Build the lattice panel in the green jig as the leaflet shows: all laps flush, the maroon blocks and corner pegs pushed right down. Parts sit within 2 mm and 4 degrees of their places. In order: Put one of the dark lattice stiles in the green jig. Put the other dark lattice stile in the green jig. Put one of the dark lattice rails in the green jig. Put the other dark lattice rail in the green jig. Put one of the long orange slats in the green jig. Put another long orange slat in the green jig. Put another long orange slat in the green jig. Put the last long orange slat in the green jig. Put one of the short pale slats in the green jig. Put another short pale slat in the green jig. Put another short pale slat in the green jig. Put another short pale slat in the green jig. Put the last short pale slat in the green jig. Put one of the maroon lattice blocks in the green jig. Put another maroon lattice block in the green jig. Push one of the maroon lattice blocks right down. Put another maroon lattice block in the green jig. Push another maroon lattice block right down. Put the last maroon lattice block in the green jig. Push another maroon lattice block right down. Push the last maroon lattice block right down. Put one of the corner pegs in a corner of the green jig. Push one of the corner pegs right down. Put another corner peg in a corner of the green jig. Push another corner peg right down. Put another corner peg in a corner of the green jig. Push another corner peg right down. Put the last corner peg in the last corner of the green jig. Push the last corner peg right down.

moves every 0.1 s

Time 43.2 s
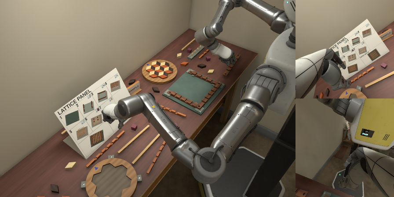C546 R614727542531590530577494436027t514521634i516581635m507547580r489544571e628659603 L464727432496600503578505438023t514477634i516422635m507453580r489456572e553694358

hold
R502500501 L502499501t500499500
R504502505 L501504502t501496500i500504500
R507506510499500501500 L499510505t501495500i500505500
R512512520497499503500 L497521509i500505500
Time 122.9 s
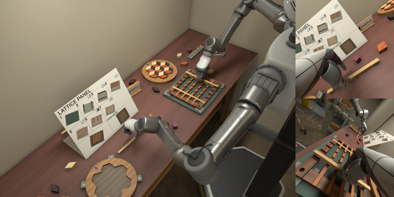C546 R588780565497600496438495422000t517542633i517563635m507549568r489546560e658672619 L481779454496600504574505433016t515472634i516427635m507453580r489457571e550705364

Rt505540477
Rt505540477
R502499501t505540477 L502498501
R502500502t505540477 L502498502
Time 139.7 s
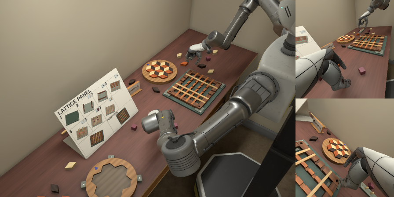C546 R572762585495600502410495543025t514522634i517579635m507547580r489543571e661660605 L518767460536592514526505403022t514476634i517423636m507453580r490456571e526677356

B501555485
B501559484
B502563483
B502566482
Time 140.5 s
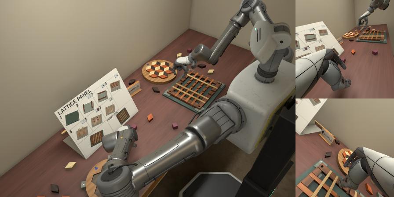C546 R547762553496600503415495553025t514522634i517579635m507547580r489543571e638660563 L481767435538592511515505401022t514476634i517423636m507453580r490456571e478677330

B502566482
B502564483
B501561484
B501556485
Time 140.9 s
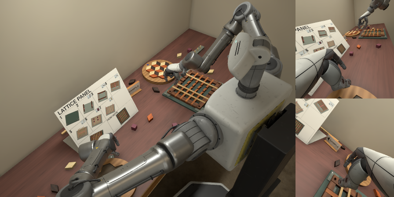C546 R533762538496600503418495557025t514522634i517579635m507547580r489543571e625660543 L460767423539592509510505401022t514476634i517423636m507453580r490456571e452677319

B501551486
B501545488
B501539489
B501531491
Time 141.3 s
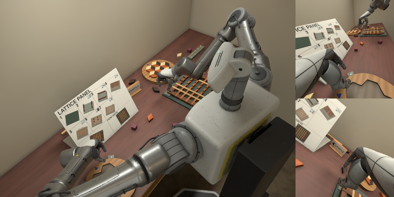C546 R523762527496600503420495560025t514522634i517579635m507547580r489543571e615660530 L446767415539592507506505400022t514476634i517423636m507453580r490456571e434677312

B501524493
B500517495
B500509498
hold
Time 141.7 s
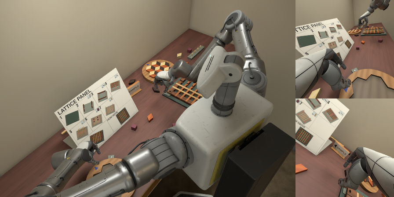C546 R519762524496600503421495561025t514522634i517579635m507547580r489543571e611660524 L440767413539592507505505400022t514476634i517423636m507453580r490456571e426677310

hold
hold
hold
hold
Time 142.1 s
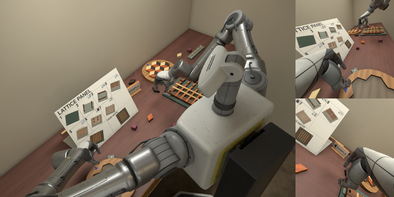C546 R519762524496600503421495561025t514522634i517579635m507547580r489543571e611660524 L441767413539592507505505400022t514476634i517423636m507453580r490456571e427677310

hold
hold
hold
L497499498500498499500
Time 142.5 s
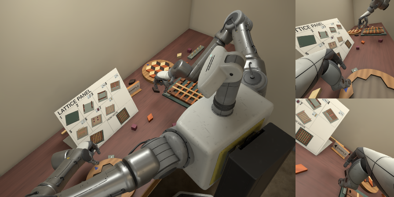C546 R519762524496600503421495561025t514522634i517579635m507547580r489543571e611660524 L440767413539592507505505400022t514476634i517423636m507453580r490456571e427677310

L491499495500496498500
L482500491501493496500
L473501489501490493500
L467502489501487492500
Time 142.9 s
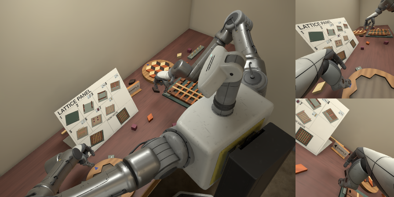C546 R519762524496600503421495561025t514522634i517579635m507547580r489543571e611660524 L433768410544589512516505401022t514476634i517423636m507453580r490456571e428676308

L464502491502486491500
L463503495502485491500
L463503501502485492500
L464504510502485493500
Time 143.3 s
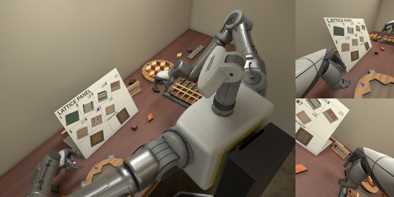C546 R519762524496600503421495561025t514522634i517579635m507547580r489543571e611660524 L416769409551582525538505407022t514476634i517423636m507453580r490456571e429682306

L467505517502484494500
L468506524502484496500
L468507529502485496500e489517525
L469508533502486497500e488515529
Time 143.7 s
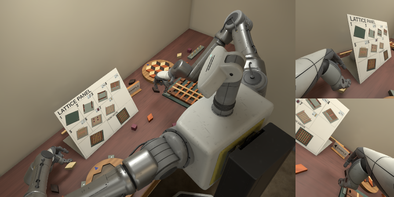C546 R519762524496600503421495561025t514522634i517579635m507547580r489543571e611660524 L401772419551576540558503419022t514476634i517423636m507453580r490456571e426690313

L471509536502487498500e488513532
L473509539502488498500
L475509541502489499500
L477509542501490500500
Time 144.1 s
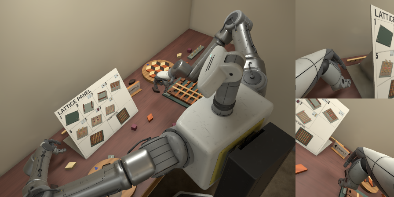C546 R519762524496600503421495561025t514522634i517579635m507547580r489543571e611660524 L388776436547572551571502430022t514476634i517423636m507453580r490456571e421697327

L480508542501490501500
L484507538501492501500
L488505531501494502500
L493503521500496502500
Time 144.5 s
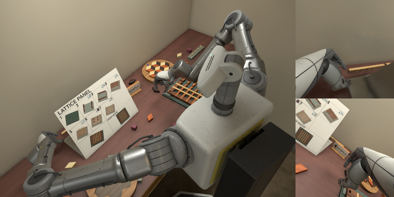C546 R519762524496600503421495561025t514522634i517579635m507547580r489543571e611660524 L380780453541571557579503439022t514476634i517423636m507453580r490456571e418700344

L496500513
L499500506500499501500
hold
hold
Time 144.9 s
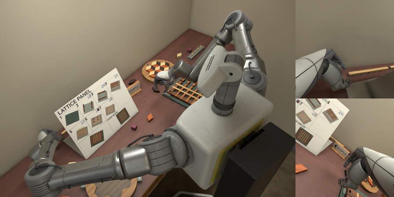C546 R519762524496600503421495561025t514522634i517579635m507547580r489543571e611660524 L379781456540572557580504440022t514476634i517423636m507453580r490456571e417699348

hold
L500502507500499500500t500497500i499505499
L500507514t501496501i500506500
L504511516500499500500
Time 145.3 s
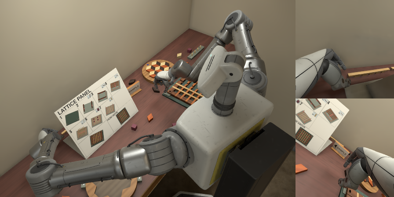C546 R519762524496600503421495561025t514522634i517579635m507547580r489543571e611660524 L379783459539572558580504441018t515473634i516427635m507453580r490456571e417700352

L508513514t501496500i500505500
L508510510t501494500i500506500
L507506506i500506500
L505503503t501496500i501506500
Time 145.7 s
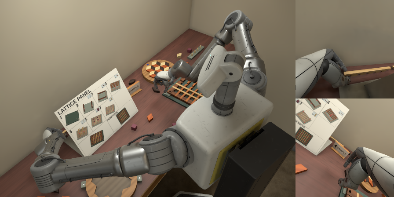C546 R519762524496600503421495561025t514522634i517579635m507547580r489543571e611660524 L381788464539572558581504441008t516468634i517434636m507453580r490456571e418702357

L502500501t501495500i501506500
Lt501495500i501506500
Lt501495500i500506500
Lt500496499i500505499
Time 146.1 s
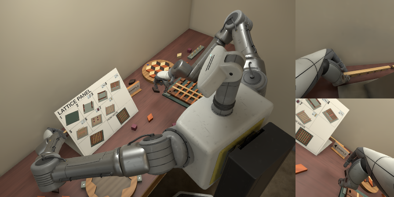C546 R519762524496600503421495561025t514522634i517579635m507547580r489543571e611660524 L381788464539572558581504441002t516464635i517439637m507453580r490456571e418702358

Lt501489496i502512495m500500498r500500498
L502500500t502482493i504518491m500500496r500500497
Lt502479492i504520491r500500497
Lt502479493m500500497r500500497
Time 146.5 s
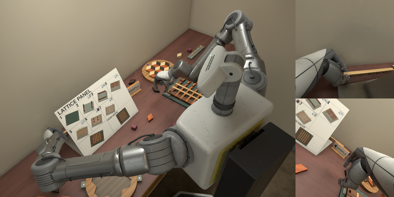C546 R519762524496600503421495561025t514522634i517579635m507547580r489543571e611660524 L381788464539572558581504441000t516462634i521440635m507453576r490456569e418703358

L501498499t502480493m500500497r500500497
L498497496t502481493m500500497r500500497
L495497491t503481493i498520491m500500497r500500497
L488497482499500501500t503480493m500500497r500500497e504512487
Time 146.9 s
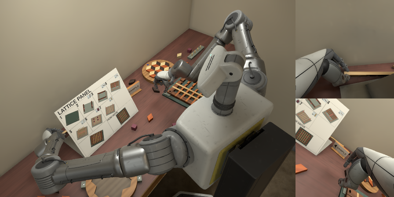C546 R519762524496600503421495561025t514522634i517579635m507547580r489543571e611660524 L380788463539572558581504441000t516462634i522441636m507453573r490456565e418705356

L482496474498500502500
L476496467497500503500i502520492m500500497r500499497
L472497462495500504500
L471497462492500506500
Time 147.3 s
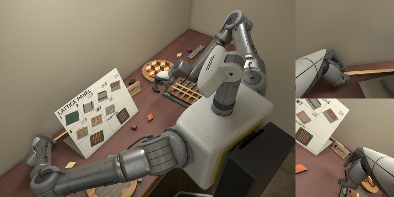C546 R519762524496600503421495561025t514522634i517579635m507547580r489543571e611660524 L369788449535576554581504441000t516462634i521440636m507452569r490456562e420707347

L472496463490500508500i500520491m500499498r499499499
L474496465488500510500
L475497466487500510500e493475502
L476497468487500510500t505480492i494520490r500499499e494476504
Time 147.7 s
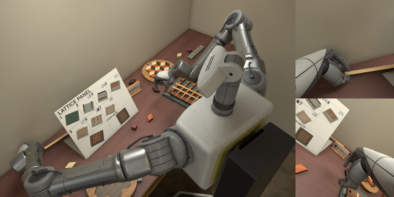C546 R519762524496600503421495561025t514522634i517579635m507547580r489543571e611660524 L356787433525588540580505441000t516463634i528443635m507452568r489455561e418699344

L476497467486500511500t506479492e495478504
L477497467486501511500t507479492e496482504
L479497467487500510500t507479493i499519492
L485499468489500509500t507479493i500518492
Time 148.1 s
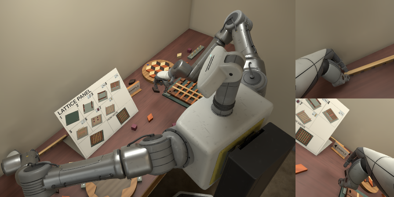C546 R519762524496600503421495561025t514522634i517579635m507547580r489543571e611660524 L345787417510597521580505440000t516463634i520441635m507452568r489454560e416690344

L492499471492500508500t508479492
L497500478494500506500t507479492i503518492
L500499486496500504500t507479492
L501499494t507480493
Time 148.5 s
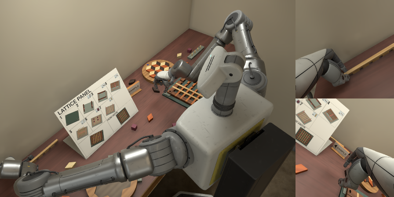C546 R519762524496600503421495561025t514522634i517579635m507547580r489543571e611660524 L341787407502599511579505439000t516462634i517440636m507452567r489454560e418692337

Lt507480493
L502499501t507480493
Lt507480493
Lt505485495i502514495
